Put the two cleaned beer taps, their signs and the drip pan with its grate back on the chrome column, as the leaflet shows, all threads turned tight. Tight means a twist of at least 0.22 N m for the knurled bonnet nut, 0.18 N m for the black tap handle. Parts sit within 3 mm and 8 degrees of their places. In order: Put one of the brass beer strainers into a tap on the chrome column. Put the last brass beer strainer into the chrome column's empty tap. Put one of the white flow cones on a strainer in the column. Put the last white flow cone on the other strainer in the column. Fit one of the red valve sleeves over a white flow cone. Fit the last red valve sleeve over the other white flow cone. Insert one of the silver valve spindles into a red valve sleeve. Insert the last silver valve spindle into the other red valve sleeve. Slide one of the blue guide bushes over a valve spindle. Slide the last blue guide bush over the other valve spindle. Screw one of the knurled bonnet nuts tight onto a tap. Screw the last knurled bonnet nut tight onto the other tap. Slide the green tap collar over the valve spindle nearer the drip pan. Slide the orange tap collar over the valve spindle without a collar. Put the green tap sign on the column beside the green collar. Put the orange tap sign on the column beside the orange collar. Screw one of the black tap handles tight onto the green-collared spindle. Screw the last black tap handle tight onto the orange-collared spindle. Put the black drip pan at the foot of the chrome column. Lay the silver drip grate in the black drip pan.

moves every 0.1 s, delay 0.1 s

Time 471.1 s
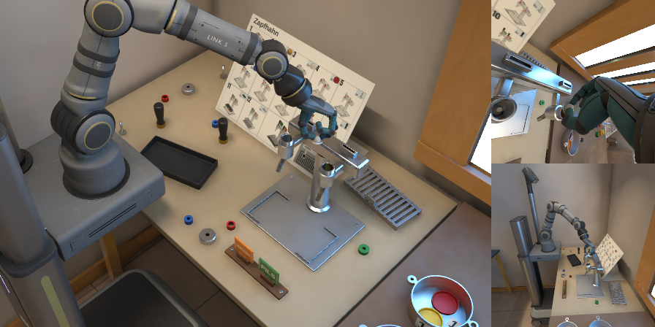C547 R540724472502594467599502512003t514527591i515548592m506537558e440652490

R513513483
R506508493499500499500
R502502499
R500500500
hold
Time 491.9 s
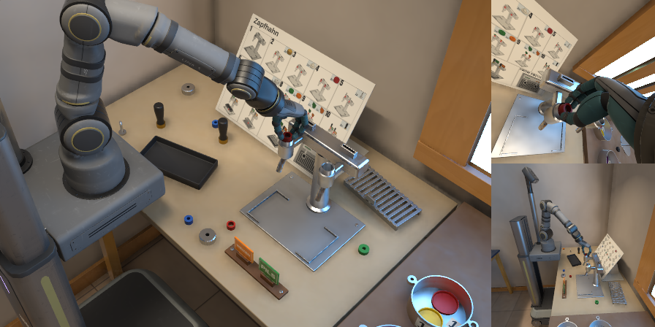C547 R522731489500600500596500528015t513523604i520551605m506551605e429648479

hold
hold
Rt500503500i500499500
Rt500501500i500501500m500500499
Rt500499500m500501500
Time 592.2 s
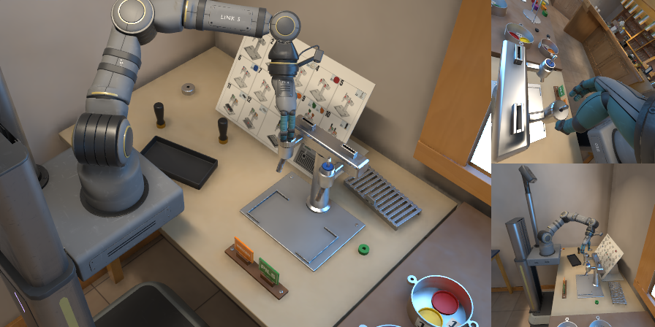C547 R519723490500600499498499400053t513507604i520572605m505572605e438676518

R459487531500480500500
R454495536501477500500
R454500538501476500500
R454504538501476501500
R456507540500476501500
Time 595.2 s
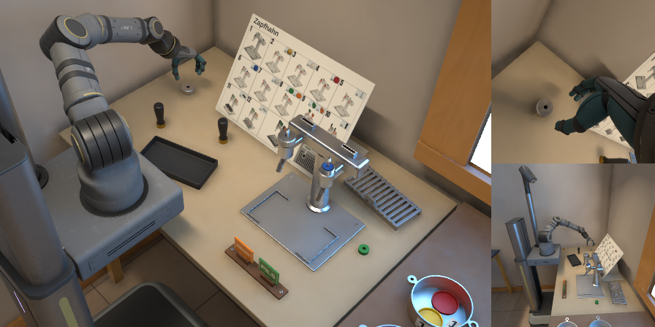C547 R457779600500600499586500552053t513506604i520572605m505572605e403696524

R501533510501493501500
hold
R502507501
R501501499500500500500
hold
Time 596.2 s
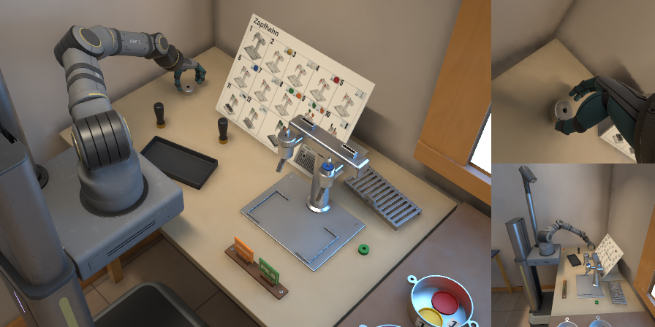C547 R457791603500600499582500557053t513506604i520572605m505572605e406703527

hold
R501504500
hold
Rt500504500i500497500m500497500
Rt500506500i500495500m500495500
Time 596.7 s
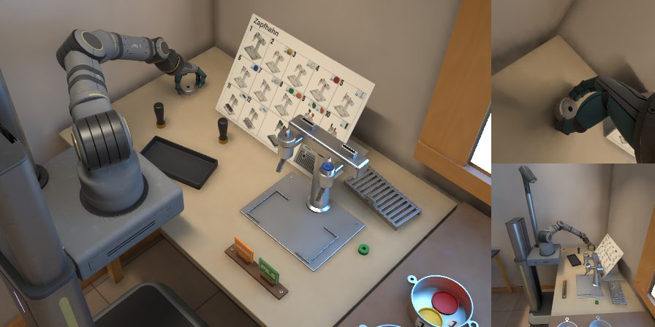C547 R457793603500600500582500557052t513507604i520571605m505572605e406705527

Ri500495500
Rt500505500i500495500m500495500
Rt500499500i500495500m500495500
Ri500495500m500495500
Ri500495500m500495500
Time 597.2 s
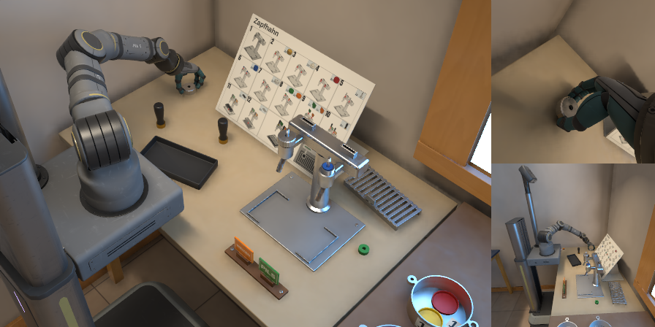C547 R457793603500600500582500557040t513511604i520564605m505564605e406705527

Ri500495500m500495500
Ri500495500m500495500
Ri500495500m500495500
Ri500495500m500498500
Rt500505500i499500500
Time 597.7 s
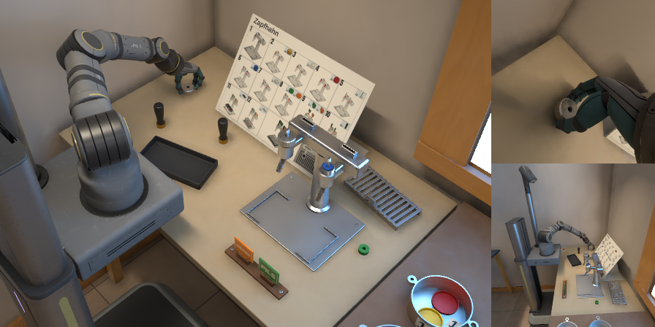C547 R457793603500600500582500557037t513508604i520557606m505558605e406705527

Rt500510499i499499499m500499499
Rm500498499
Rt500509499i500496499m500496499
hold
hold
hold
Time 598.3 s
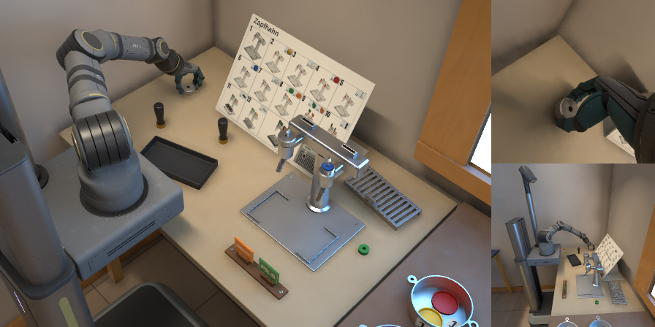C547 R457793603500600500582500557035t513511604i520558605m505559605e406705527

R502484496
R504469491500499499500
R508452481500498499500
R512446471499497498500
R515444463498496498500
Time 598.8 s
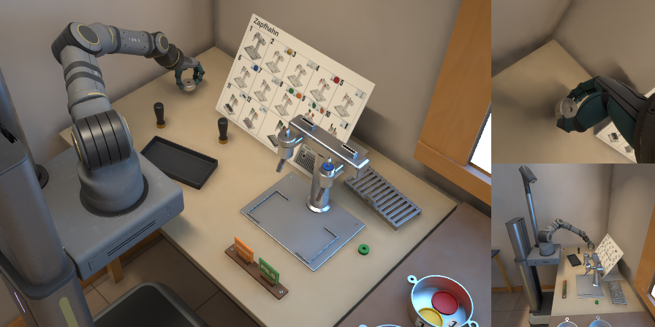C547 R459783599501600500581499558035t512511604i520558605m505559605e404692523

R517446458497495498500
R519448456497494498500e510441469
R522449454498494498500
R523450454498494499500
R525451454497494499500
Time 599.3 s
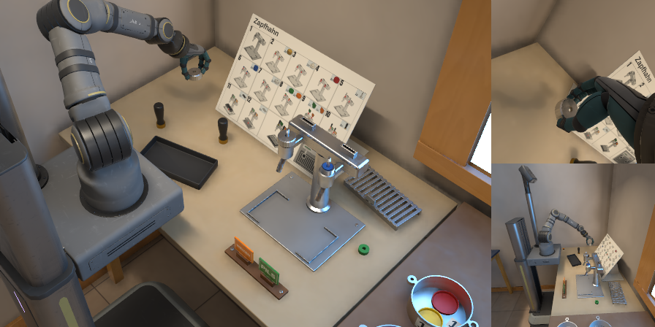C547 R466760581504600498576498564035t512511604i520558605m505559605e408668510

R526451455497494499500
R528452455497494499500
R531453455497494500500
R533455456497493501500
R533459458497493501500
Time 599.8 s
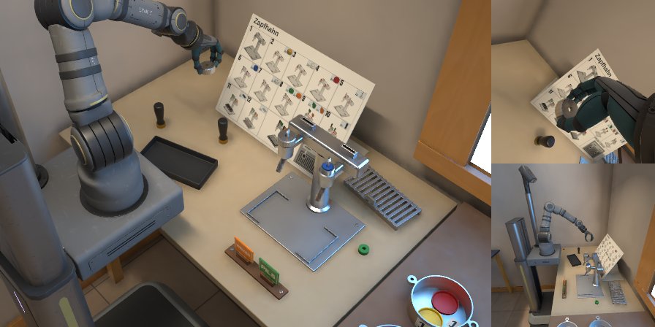C547 R477740562506600494570500571035t512511604i520558605m505559605e418651489

R531464463497493502500t501508500e538483448
R525474471498494502500e534490458
R520482479498496501500e520495474
R516488483498497501500e502498490
R514488485499497500500e492500498
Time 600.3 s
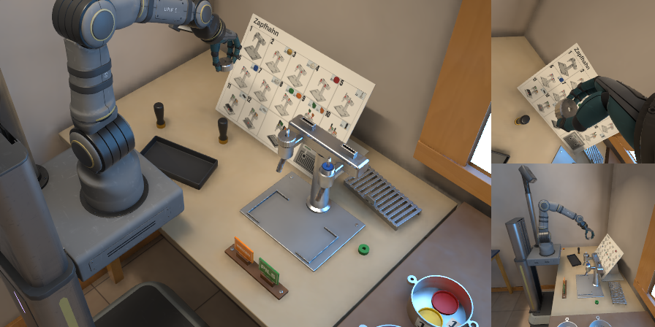C547 R488727548504600492563504577035t513511605i520558605m505559605e429647473

R517485482499496501500e491500499
R521483479499495501500
R526481474499493502500
R529481471499492502500
R533481466499490502500
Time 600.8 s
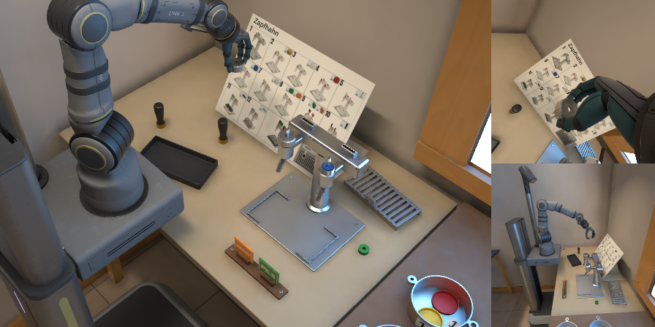C547 R496721540503600491557506582035t513511605i520558605m505559605e427646472

R536482462499488503500
R540484456500485503500
R543486452500483503500
R544490448501481502500
R543493445501480502500
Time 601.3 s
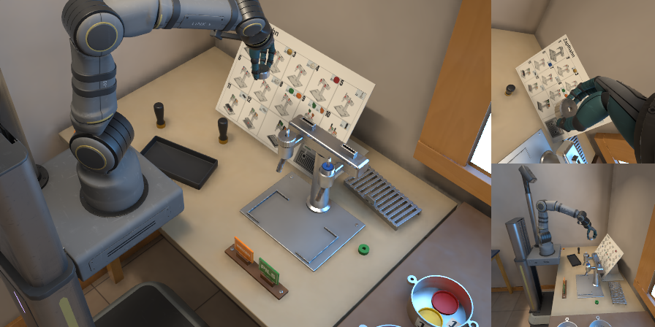C547 R512714522500600491539508592035t513511605i520558605m505559605e437647467

R541498442501478502500e544512474
R539501441502478502500
R538504440502477501500
R536506439503477501500
R534509439503476501500
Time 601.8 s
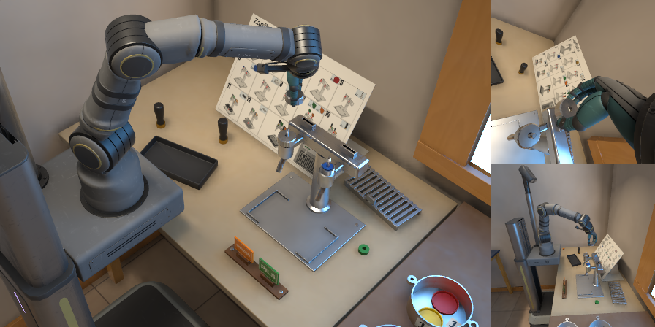C547 R528713497500600494507506600035t513511605i520558605m505559605e456654455

R532511439503477501500
R529514443503478501500
R525516448503480500500
R518521463502485500500
R511524478501491500500
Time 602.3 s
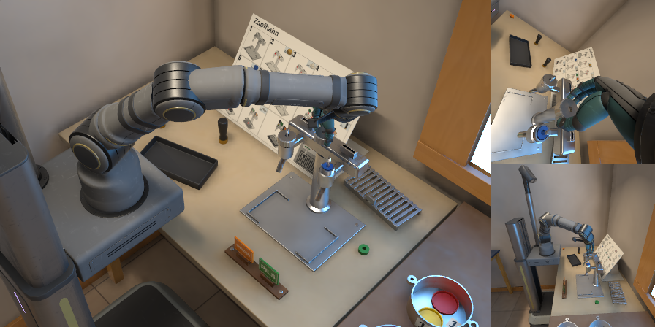C547 R541719472500600500474500597035t513511605i520558605m505559605e474670446

R505518491
R501509497
R500502500
hold
hold
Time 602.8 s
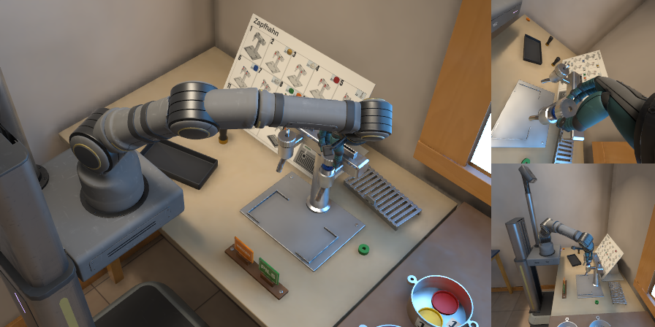C547 R543725468500600500469500595035t513511605i520558605m505559605e476673445

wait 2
R499500501
R499501501
R499503501
R499504501
R500505501
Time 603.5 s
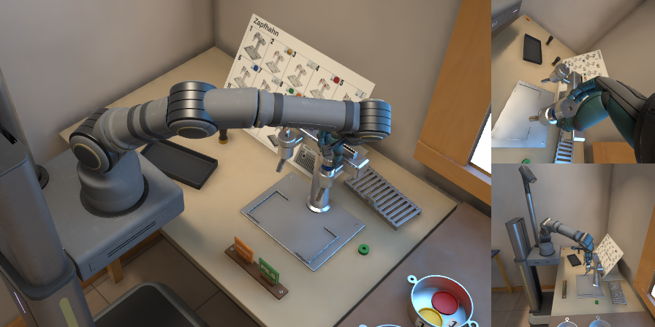C547 R542726468500600500469500595035t513511605i520558605m505559605e475673445

R500505501
R500506501
R500506500
R500506500
R500505500
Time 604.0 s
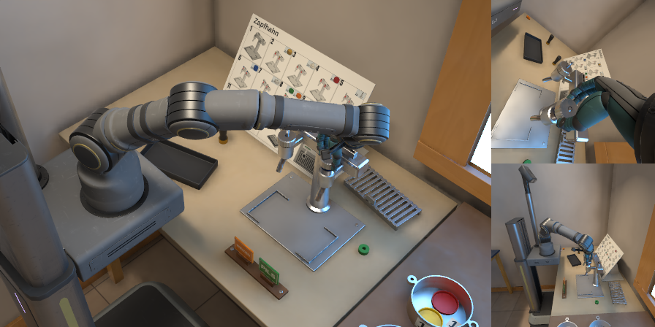C547 R542728468500600500469500595035t513511605i520558605m505559605e476673444

R500505501
R500505501
R500505501
R500505500
R500505500
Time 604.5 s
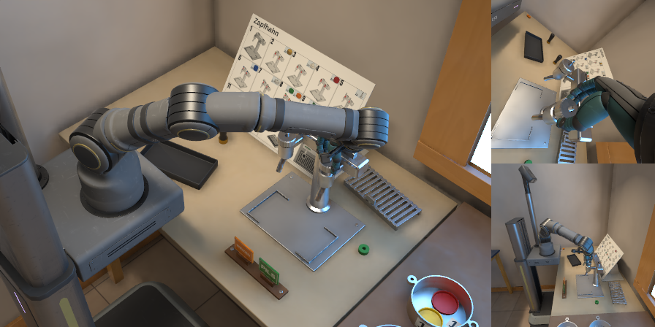C547 R542731468500600500469500595035t513511605i520558605m505559605e476674444

R500505500
R500504501
hold
R501499501
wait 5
R501500501
R501501501500502500500
R502501501500513500500
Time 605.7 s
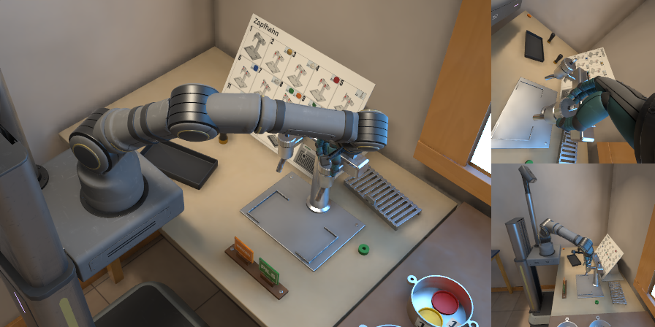C547 R542732468500600500469500595035t514511605i521558605m505559605e476674444

R502501501500525500500
R502501501500535500500
R502501500500539500500
R503501500500540500500t498509499i499497500
R503500500500540500500
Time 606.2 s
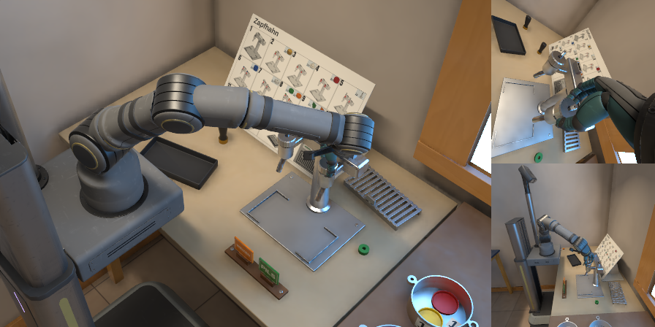C547 R543732468500600500510500600035t514511605i521558605m505558605e467664443

R503500500500540500500
R502500500500540500500
R502500500500540500500
R502500500500539500500
R503500500500539500500
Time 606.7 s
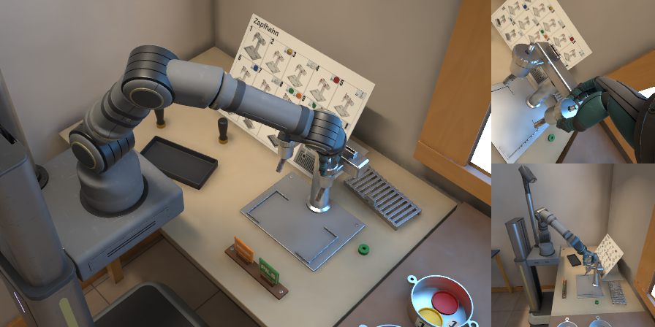C547 R543732468500600500564500577035t512510605i520558606m505558605e456655450

R502500499500539500500
R502500499500539499500t502509499
R502501499500539500500
R502501499500539500500
R501501499500540500500
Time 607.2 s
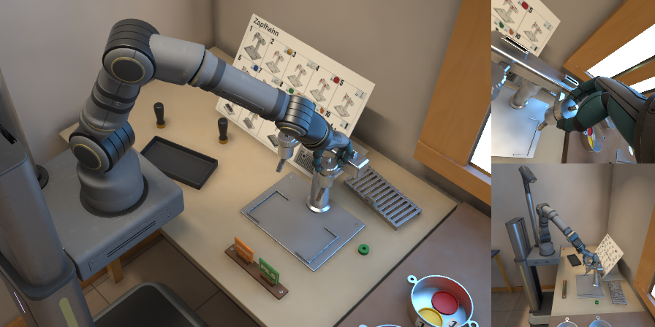C547 R544732468500600500596500529035t512510604i520558606m505558605e449650460

R501500500500540500500
R501500500500540500500
R501500500499539500500
R501500499499540500500
R501500499499540500500
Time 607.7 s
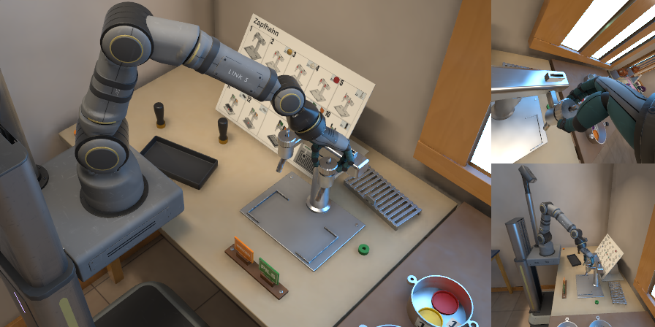C547 R543732467500600501596501472035t511511604i520558606m505558605e448650469

R501500499499540500500
R501500499499540500500
R500500499499540500500t504509499
R500500500499541500500
R500500500499540501500
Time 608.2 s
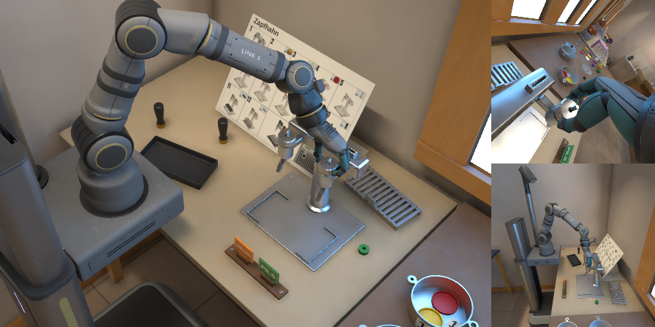C547 R543732466500600501564500423035t511510604i520558606m505558605e454653477

R500500500500540501500
R500500500500540501500
R500500500500540500500e527521511
R500500501500540501500
R500500501500540501500
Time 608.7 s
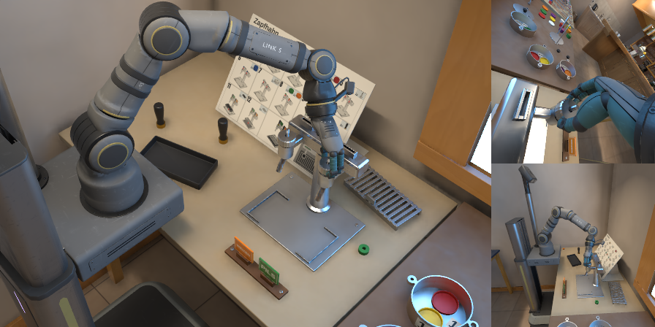C547 R543732466501600500511500401035t512511604i520558606m505559606e464661483

R499500501500540501500
R499500501500540501500
R499500501500538501500t503506500
R500501501501527501500t501502500i500499500m500498500
Rt500499500i500501500m500501500
